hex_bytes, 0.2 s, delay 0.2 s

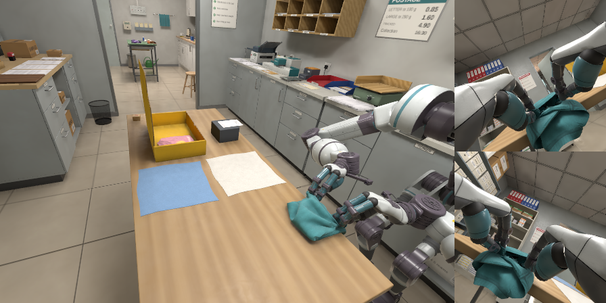R 349 490 551, -62 58 -53, -49 -81 -32, 0, tips 15 61 147, 29 58 151, 5 72 156. L 388 488 453, -81 58 -9, 57 81 14, 0, tips 22 -52 151, 29 -69 154, 6 -63 151. Base. Camera 525, 4 52 86, 100 -7 0

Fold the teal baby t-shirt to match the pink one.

81E7927947C18037FAFFF80080080080080080080080080082686E78E84A803805FFF800800800800800800800800800800800800
